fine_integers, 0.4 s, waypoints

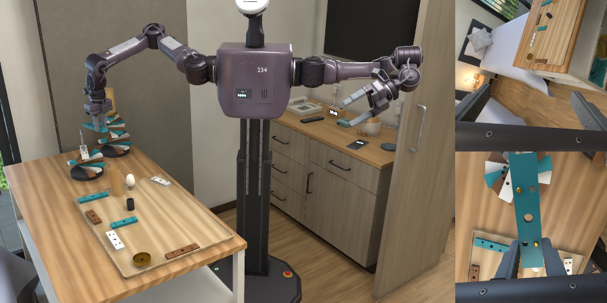R 62 -662 257, -2 -4 -100, -86 51 0, 29. L 387 333 473, 20 -84 -50, -55 33 -77, 110. Base. Camera 1786 101 951, -91 -11 -41, -12 99 0
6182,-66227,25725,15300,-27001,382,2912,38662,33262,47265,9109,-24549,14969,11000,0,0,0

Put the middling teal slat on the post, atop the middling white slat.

4359,-73494,25771,13783,-27710,463,22,38688,33172,47266,9119,-24548,14949,11000,12,2,1
